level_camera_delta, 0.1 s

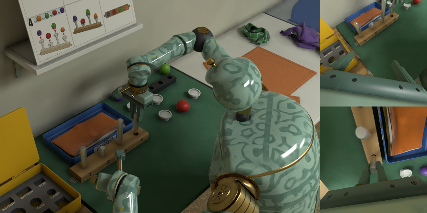R -8 1062 1330, 1 100 0, -75 1 67, 19. L -66 1039 977, -18 68 71, 97 26 -1, 110. Base. Camera 1172, 4 60 80, 100 -7 0

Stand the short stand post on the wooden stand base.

R501508500500500500482 L500500500500500500501 B500500500
